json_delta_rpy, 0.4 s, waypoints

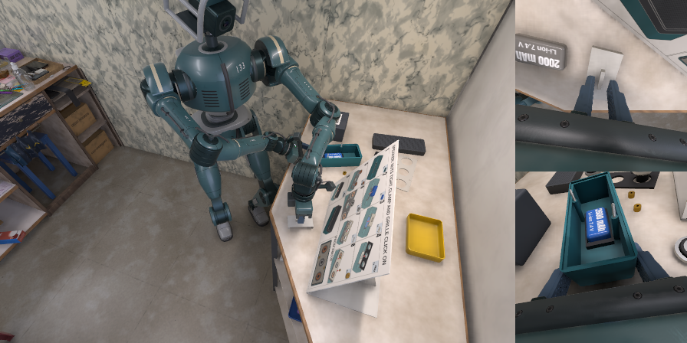R 329 267 17, 36 81 -46, 91 -41 0, 80. L 563 66 43, 0 -1 -100, 91 -41 0, 20. Base. Camera 987 -227 830, -63 23 -74, 40 91 -6

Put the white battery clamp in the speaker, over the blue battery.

{"right": {"position": {"x": 0.3, "y": 0.4, "z": -0.9}, "rotation": {"roll": 0.3, "pitch": -0.2, "yaw": 0.1}, "grip": 0.64}, "left": {"position": {"x": -0.3, "y": 0.5, "z": -11.9}, "rotation": {"roll": -0.1, "pitch": -0.1, "yaw": 0.0}, "grip": 0.10}, "base": {"forward": 0.1, "left": -0.1, "turn_left": 0.0}}
